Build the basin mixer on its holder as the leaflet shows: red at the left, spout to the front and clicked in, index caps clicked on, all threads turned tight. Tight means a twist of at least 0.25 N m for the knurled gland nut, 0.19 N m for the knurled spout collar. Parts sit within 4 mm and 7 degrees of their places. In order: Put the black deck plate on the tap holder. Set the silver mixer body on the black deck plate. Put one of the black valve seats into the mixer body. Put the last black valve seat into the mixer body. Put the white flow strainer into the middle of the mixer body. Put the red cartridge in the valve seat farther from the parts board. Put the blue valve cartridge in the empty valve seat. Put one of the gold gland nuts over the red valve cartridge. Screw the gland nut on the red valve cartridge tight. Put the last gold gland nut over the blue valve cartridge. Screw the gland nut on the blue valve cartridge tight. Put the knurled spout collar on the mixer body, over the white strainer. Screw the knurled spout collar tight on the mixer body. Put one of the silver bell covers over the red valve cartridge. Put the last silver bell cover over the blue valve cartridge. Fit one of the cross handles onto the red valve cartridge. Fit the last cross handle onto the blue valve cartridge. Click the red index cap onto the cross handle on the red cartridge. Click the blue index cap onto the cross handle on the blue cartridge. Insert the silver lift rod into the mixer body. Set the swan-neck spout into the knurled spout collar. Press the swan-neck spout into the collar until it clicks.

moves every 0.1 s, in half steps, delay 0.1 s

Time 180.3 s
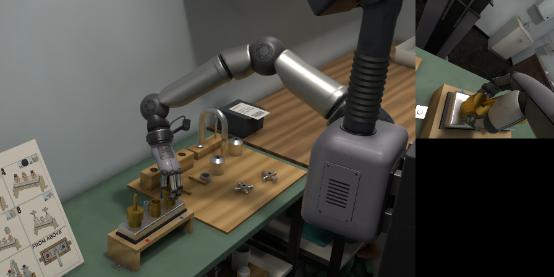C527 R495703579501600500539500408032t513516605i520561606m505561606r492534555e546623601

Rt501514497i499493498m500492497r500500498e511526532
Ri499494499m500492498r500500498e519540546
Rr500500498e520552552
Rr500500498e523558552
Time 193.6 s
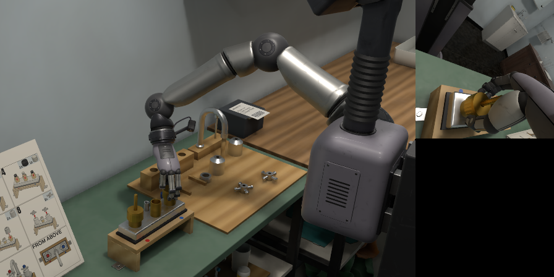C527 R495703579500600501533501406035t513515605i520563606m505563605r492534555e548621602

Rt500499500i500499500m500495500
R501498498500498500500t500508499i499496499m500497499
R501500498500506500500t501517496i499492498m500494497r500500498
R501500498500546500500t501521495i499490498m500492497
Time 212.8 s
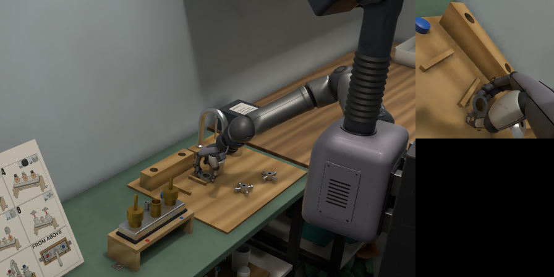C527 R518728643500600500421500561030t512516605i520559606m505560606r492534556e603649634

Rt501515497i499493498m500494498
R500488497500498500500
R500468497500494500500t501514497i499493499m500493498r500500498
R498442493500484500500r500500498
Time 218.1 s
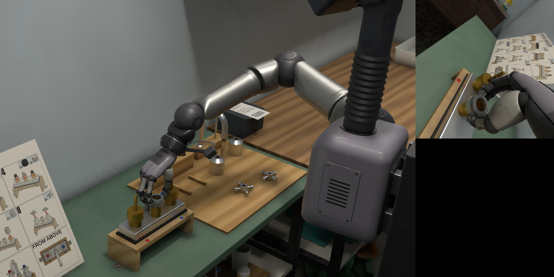C527 R488701565500600500426500433028t513518604i520559605m505559605r492536547e563637623

R501504498500530500500t502518496i499490498m500491498
R503504497500558500500e499468492
R503500497501584498500i499490498e495472491
R503500497498602499500
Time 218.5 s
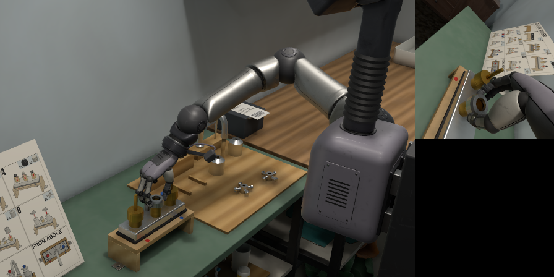C527 R488701565500600500415500447027t512519604i520559606m505560605r492536547e563635622

R501500498500618500500
R501500498499632502500m499489496
R501498498502644501500
R500498497502652501500e420504428
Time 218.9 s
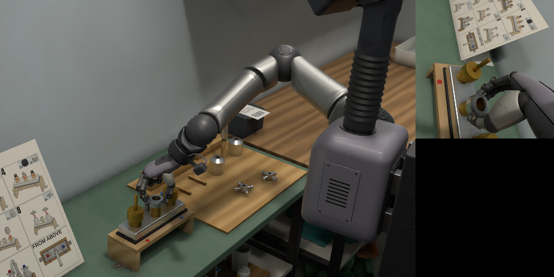C527 R488701565502600499400502506027t512519604i521559606m505560605r492536547e559633619

R500498497502654501500
R503498497503656500500e416522409
R503498497503654500500m500492498
R504498495504626498500t501509498i499496499m500496499
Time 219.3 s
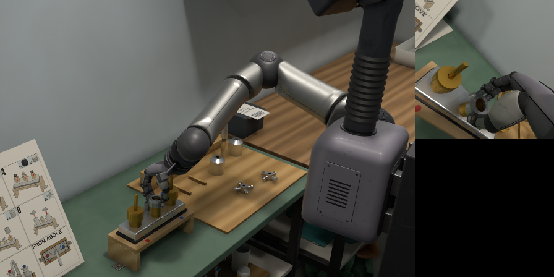C527 R488701565500600498437502577027t512518604i520558605m504559605r492536547e547633608

R504498495503582500500t500501500i500501500m500501500
Rt500499500i500502500m500502500
Rt501497500i500503500m500502500
Rt501496500i500503500m500503500
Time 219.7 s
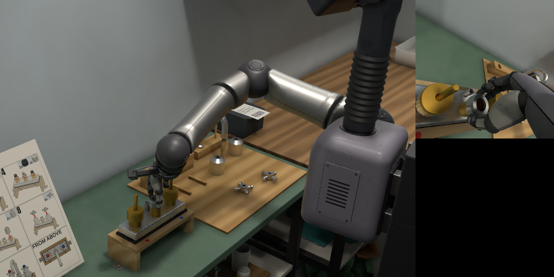C527 R488701565500600499477501597031t511517605i521560606m504561606r492536547e540636598

R501500498t501493500i500508500m500506500r500499502
Rt500495500r500499504
Rt500497500i499504500m501504500r500498505
Rr500499505
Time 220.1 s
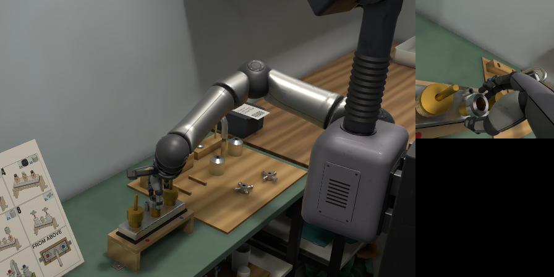C527 R488701565500600499478501597043t512511605i521568606m504567606r492535550e540636598

Rr500499504
Rr500500503
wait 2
R501500498501500498500
R500502500503472500500
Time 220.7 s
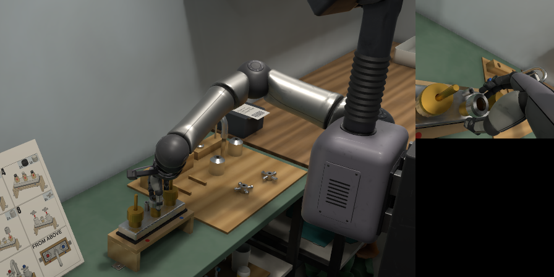C527 R488702565500600499478501597044t512511605i520568606m505568606r492534555e540636598

R500502500503426500500
R500500500500384500500e551470567
R503498500500360500500
R504498498500350500500e581484594
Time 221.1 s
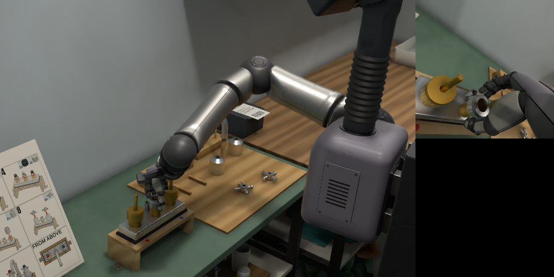C527 R487702565500600500451500587044t512511605i520568606m505568606r492534555e543634602

R504498498500346500500
R503498497500346500500
R503498497498348499500
R503498497497360500500e550464527
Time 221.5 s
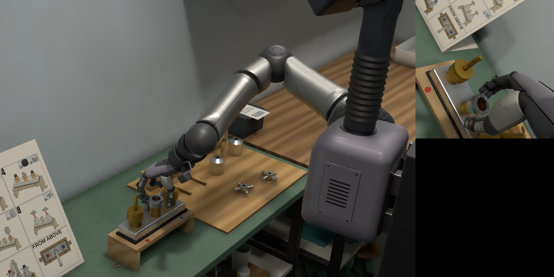C527 R488702565502600501403501524044t512511605i520568606m505568606r492534555e555631615

R498496499497378503500e528460507
R494494501496398505500
R492492501496408505500
R494494501497406503500
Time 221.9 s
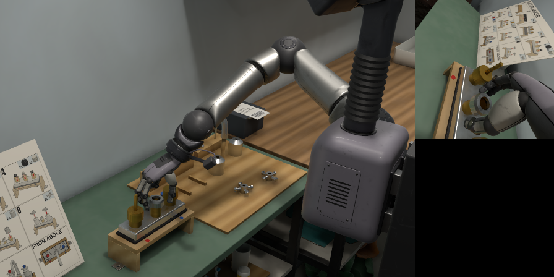C527 R489703565502600501410502456044t512511605i520568606m505568606r492534555e561627618

R497498500499398502500
R501498498499388502500e479596504
R501498496497372500500
R501498496497358500500t500505500i500495500m500494500
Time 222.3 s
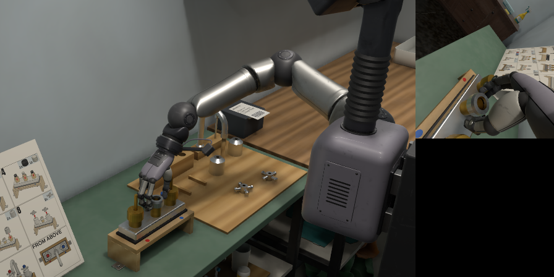C527 R488702566501600502444502417044t512511605i520568606m505568606r492534555e560638621

R501498496497348500500
R501498496497358500500t500505500i500495500
R502496494497400500500t500504500i500495500m500494500
R501496496498444499500t500504500i500494500m500494500
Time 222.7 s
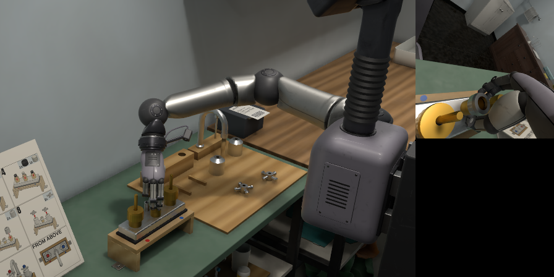C527 R488702566500600501517501401035t512515605i520563606m505563606r492534555e549647612

Rt500504500i500494500m500500499e487510484
R503498500t500501499i500499499m500498499
Rt501508498i500496499m500495498r500500499
R501498498502514501500t501515497i499493498m500491498r500500497
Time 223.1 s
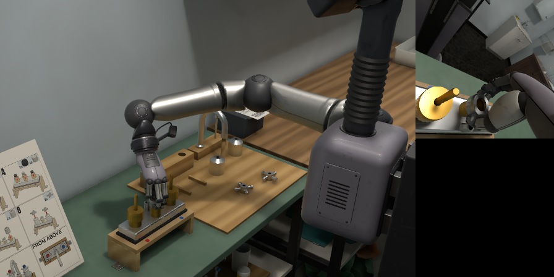C527 R488702565501600500540500408031t513517605i520560606m505561605r492534555e545649607

R501498498502556501500t501516496i499492498
R501498498502600501500i499492498m500491497
R500498500500632500500t501513498i499493499m500492498r500500498e584472581
R500498500499644502500t501515497r500500498
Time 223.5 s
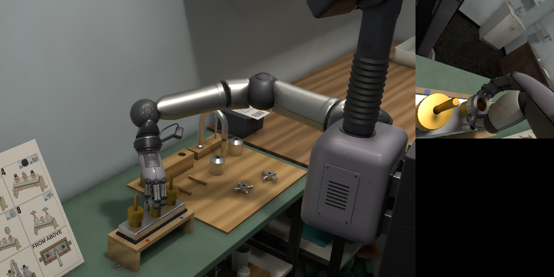C527 R488702565500600501520501402028t513518604i520559605m506559605r492534552e549648612

R501498498499640502500t501517496i499491498m499490497r500500498
R501498498497630503500t501518495r500500498
R501498498497614503500m499489496r500500498
R501498498496596502500r500501498
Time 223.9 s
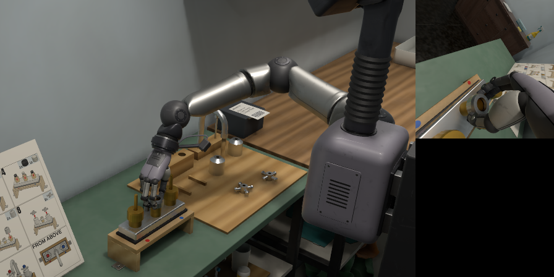C527 R488702565501600502448502415028t512519604i520559605m505559605r492534550e559639621

R501498498496580502500
R501498498497572500500
R503498500500572500500t502512498i499494499m500493498r500501499
R503498500501584498500
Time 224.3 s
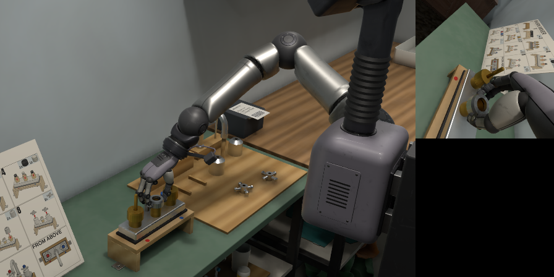C527 R488702565500600500414500449027t512518604i520558605m505559605r492535548e560621615

R501498498500598500500t502513497i499493498m500492497
R501498498499616502500t502515496i499491498m499490497r500501499
R500498500499634504500t502517495i499490497m499488496
R500498500500646503500
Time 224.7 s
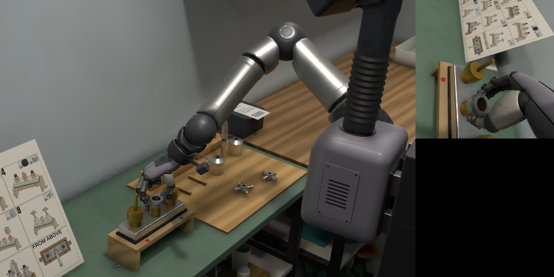C527 R488702565502600500400502494028t513519604i520559605m505560605r492536547e557616609

R501498498502652501500m500489497
R501496498502654501500i498491498m500490497
R501496498502654501500e432528412
R503496497502634501500t501511498i499496499m500495498
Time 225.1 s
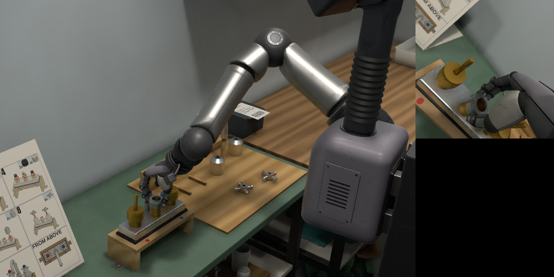C527 R487702566501600499426501567027t513518604i520558605m505558605r492536547e547617598

R503498497502590501500t500501500i501500500m500499500
Rt501499500i501502500m500501500
Rt501498500i500503500m500502500
Rt501497500i500504500m500503500
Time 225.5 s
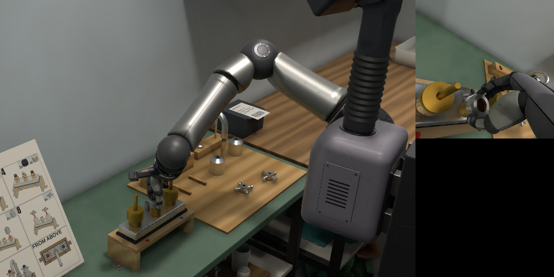C527 R487702566500600500475500597030t512516604i521559605m506560606r492536547e540621589

R503498497t500494500i500507500m500507500r500499502
Rt500495500i500506500m500507500r500498505
Rt500497500r500497505
Ri499502500m500502499r500498505
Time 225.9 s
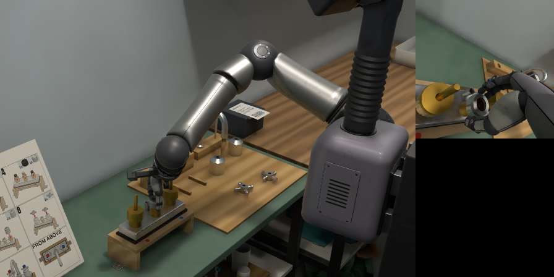C527 R488702565500600500477500597041t513512604i521566605m506566606r492535549e540621588

Rr500500504
Rr500500503
hold
Rr500500501
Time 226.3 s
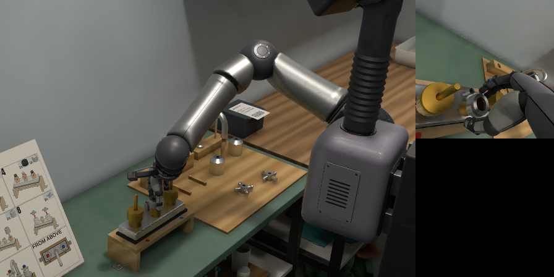C527 R488702565500600500477500597044t513511604i520567605m506568605r492534554e540621588

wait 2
Re498514512
Re496538527
Re495566545
Re495584550
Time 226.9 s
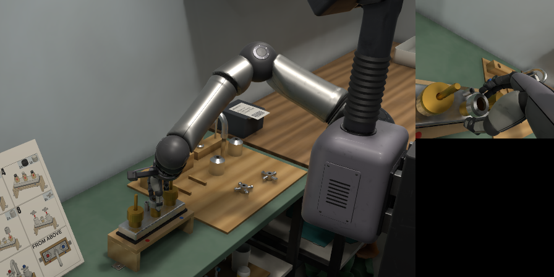C527 R488702565500600500477500597044t513511604i520567605m506568605r492534555e540622590

Re498590547
Re500596541
Re501598531
hold
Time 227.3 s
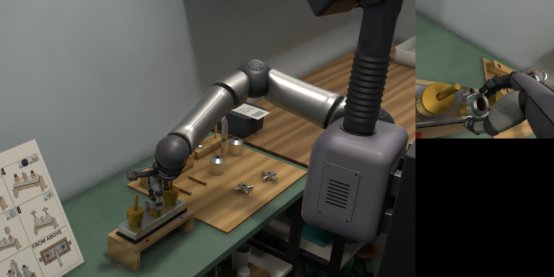C527 R488702565500600500476500597044t513511604i520567605m506568605r492534555e540635597

Re503546513
hold
hold
hold
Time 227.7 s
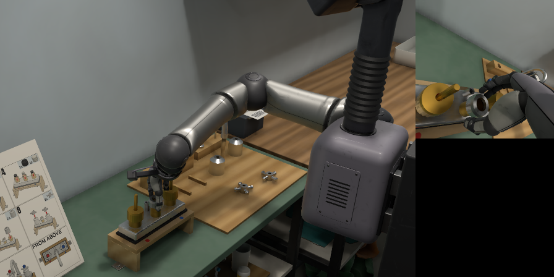C527 R488702565500600500477500597044t513511604i520567605m506568605r492534555e540645600

hold
R500498500500454500500e516464521
R500500500500408500500
R502498501500370500500e559454573
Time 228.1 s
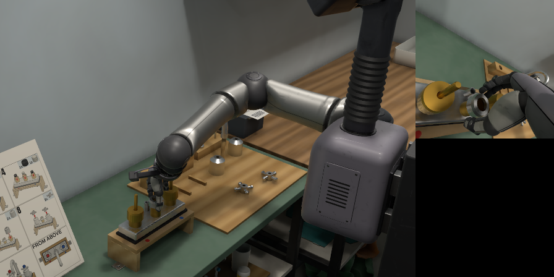C527 R487702565500600500468500595044t513511604i520567605m506568605r492534555e540644601

R504498498501354498500
R504498498500348500500
R503498497500346500500e589494584
R503498497500346500500
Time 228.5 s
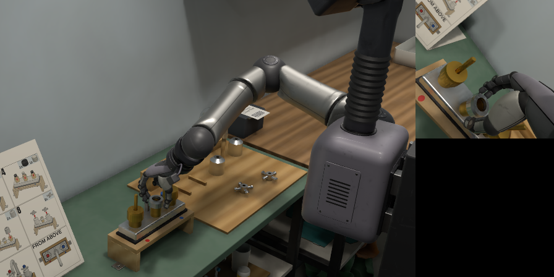C527 R488702565501600500411501545044t513511604i520567605m506568605r492534555e550638612

R504500498500348500500e566476546
R501498498499362502500e544458522
R497494500497380503500
R493492499496396505500
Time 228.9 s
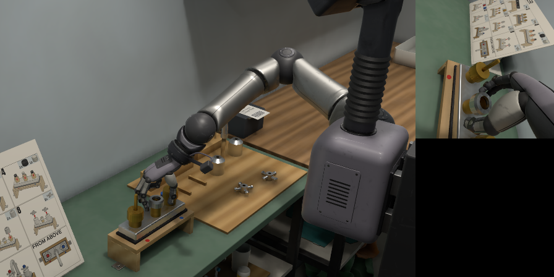C527 R489703565502600502406503467044t513511604i520567605m506568605r492534555e561635621

R494494501497400503500
R494496501497394503500
R498498499497386500500
R500498497497372500500e453582475
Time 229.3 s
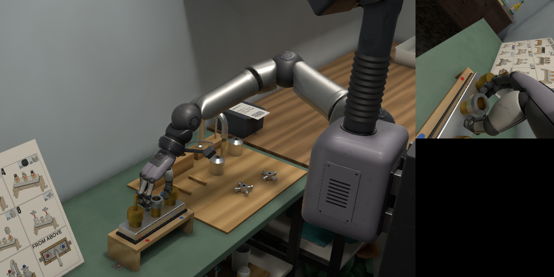C527 R488702566501600502436502423044t513511604i520567605m506568605r492534555e562637622

R499498494497358500500t500505500i500495500m500496500
R501498496497350500500
R502498494496356499500t500505500i500495500m500496500
R502496494496394499500t500504500i500495500m500496500
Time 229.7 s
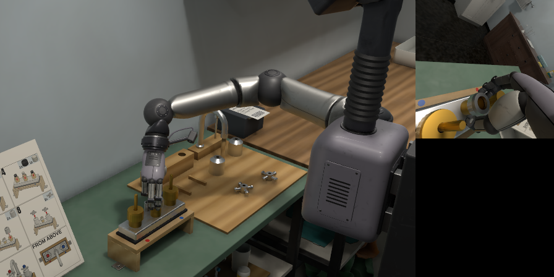C527 R488702566500600501505501400037t513514604i520564605m506565605r492534555e553648616

Rt500504500i500501500m500496500
Rt500504500i500502500m500496500
Rt500499500m500496501
R501498498502498501500m500498501
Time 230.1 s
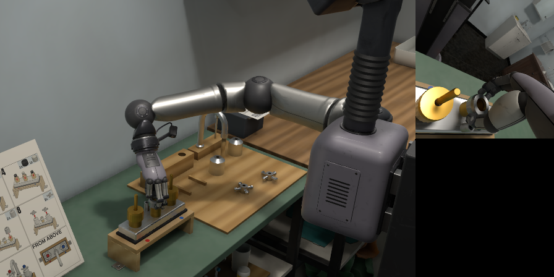C527 R488702565501600499540499408032t513517605i520563605m506561605r492534555e545650608

R500498497502510501500t500507498i500496499m500498499e508506509
R501500498502550501500t501515497i500493499m500495498r500500498
R500500500502596501500t500512498i500495499m500496498
R501498498502630501500t500508499i500498500r500500497e580474580
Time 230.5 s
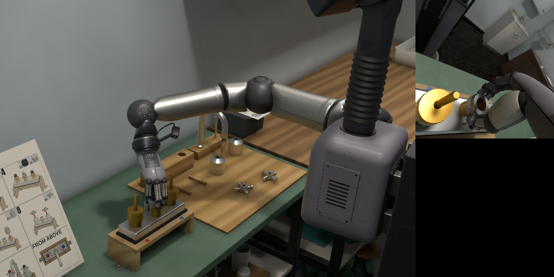C527 R488702565500600500529500404029t513518604i520560605m506560605r492534554e546650609

R501498498500646500500t501509499i499497500m499495499
R501498496499644502500t501510498i499495499m499493498r500500498
R499498494496638502500t502513497i499494499m499492498r500500498e549382519
R501498496496616502500t501515496i499493498m500491497r500500498e522356482
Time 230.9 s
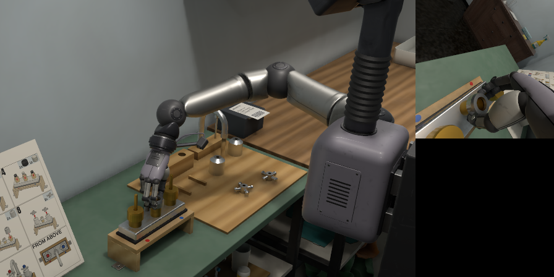C527 R488702566501600502455503411029t513519604i520560605m505560605r492534552e558644620

R501496496496592502500t501517496i499493499r500500498
R500498497496572502500t502518495r500500498
R501496498499562502500r500501498
R501498498499558502500e481400415
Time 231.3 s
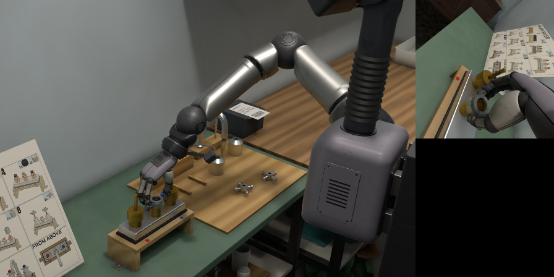C527 R488702565500600501418500443028t512519604i520559605m506559605r492534549e560623616

R501498498498560499500
R501498498498580499500t502511497i500496499m499494498r500501499
R500498500500602500500t502512497
R498496499500624503500t503513497i499494499m499492498
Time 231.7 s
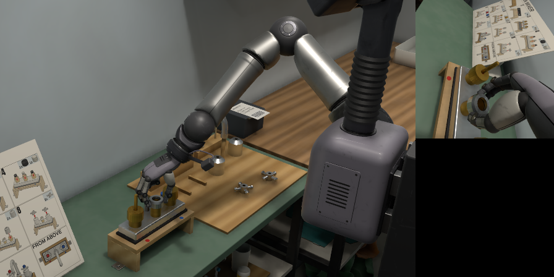C527 R488702565502600500403502475028t512520604i520560605m505561605r492535548e558611606

R498496499500640503500t503514496i499492498m500490497r500501499
R497496497500650503500t502516496i499491498
R498496499500654503500i499492498
R500496497502656501500m499492498
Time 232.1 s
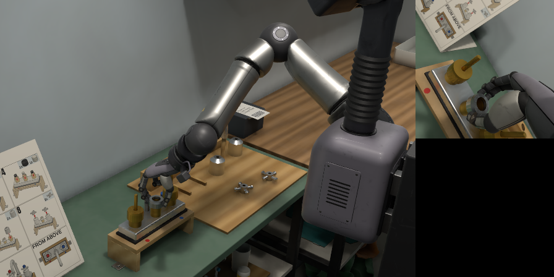C527 R488702565501600499411501546028t514519604i520559605m506560605r492536547e552614602

R501496498502654501500t501516496i499494499m499493498e436530410
R501496498503622500500t501507499i500498500m500497500
R501498498503578500500t501500500i500501500m501500500
Rt501498500i500502500m501502500
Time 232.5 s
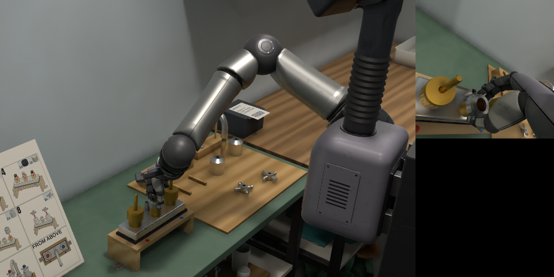C527 R488702565500600500468500595029t513518604i520559605m505560605r492536547e542618589

Rt501498500i500503500m500503499
R503498497t501497500i500504500m500504499
Rt500494500i500505500m500506500r500499503
Rt500495500i500505500r500499504
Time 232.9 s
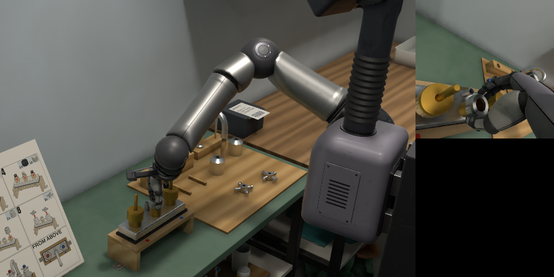C527 R488702565500600501478499597035t513515604i520563605m506563605r492536547e540619586

Rt499497500r500499504
Rm499501500r500499505
Rr500499504
Rr500499504
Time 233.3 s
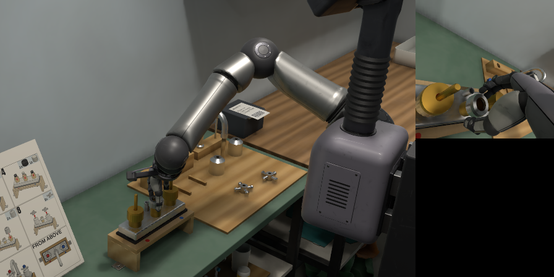C527 R488702565500600501477500597043t513511604i520567605m506567605r492535552e540619586

R500498500500498500500
R500498500500466500500
R500498500500422500500e529478544
R503500500500382500500
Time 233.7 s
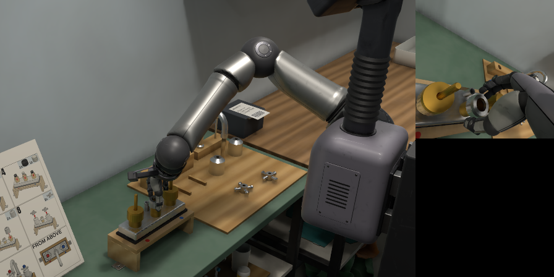C527 R487702565500600501470500595043t513511604i520567605m505567605r492534555e541619586

R503498500498358499500
R504498498498350499500e567482592
R503498497498346499500
R504500498499350502500
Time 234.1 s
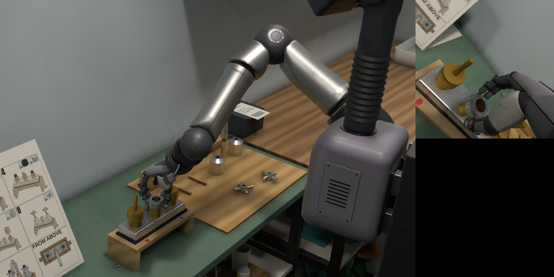C527 R487702565501600500414501551043t513511604i520567605m505567605r492534555e548614597

R504500498499358502500
R504500498499374502500
R501496498499400502500e514468486
R496494499497426503500
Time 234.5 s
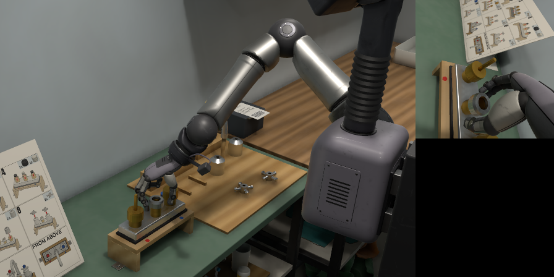C527 R489703565502600501402502478043t513511604i520567605m505567605r492534555e557613607

R493494499499442504500
R494496498499450504500
R498498499499450502500
R500498500500446500500
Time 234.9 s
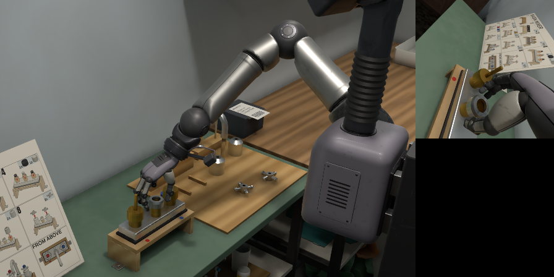C527 R488702565500600500414500448043t513511604i520567605m505567605r492534555e558614609

R502500501501430498500
R502500501500408500500
R502500501500388500500
R501498498499368502500
